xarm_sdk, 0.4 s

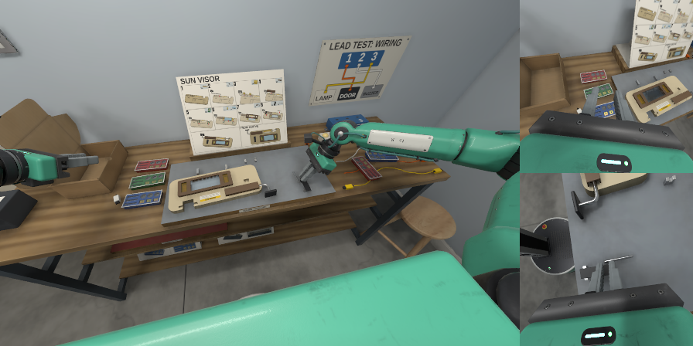R 526 -268 57, -1 47 -88, 100 0 -1, 11. L 558 364 240, 73 -34 -59, -42 -91 -1, 30. Base. Head -12 48. Camera 131 -16 563, 65 -14 -74, -20 -98 0
right.set_servo_cartesian([525.6, -267.5, 56.6, -179.4, -27.8, 89.9])
right.set_gripper_position(82)
left.set_servo_cartesian([557.8, 364.0, 239.7, -179.1, -53.8, -25.9])
left.set_gripper_position(231)
base.move(0.0, 0.0, 0.0)
head.move(-11.8, 47.9)

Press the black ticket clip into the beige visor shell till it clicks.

right.set_servo_cartesian([527.3, -262.3, 79.5, -179.3, -27.8, 86.0])
right.set_gripper_position(0)
left.set_servo_cartesian([557.6, 364.2, 239.9, -178.9, -53.9, -26.0])
